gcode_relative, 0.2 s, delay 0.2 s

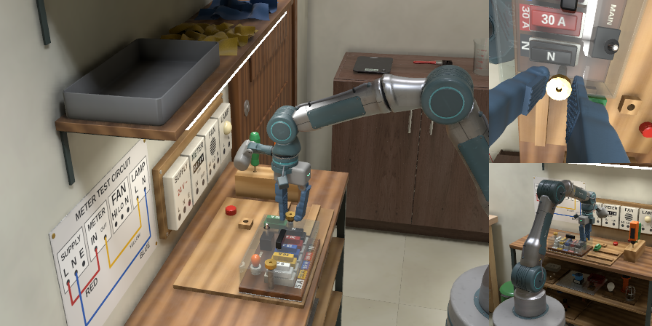R 552 -214 101, 0 0 -100, 87 -49 0, 26. Base. Camera 740 1211 984, -5 -89 -45, -100 8 -4

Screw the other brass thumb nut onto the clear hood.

G91 G1 X0.3 Y0.5 Z-0.2 A0.0 B-0.1 C-0.3 S19.4
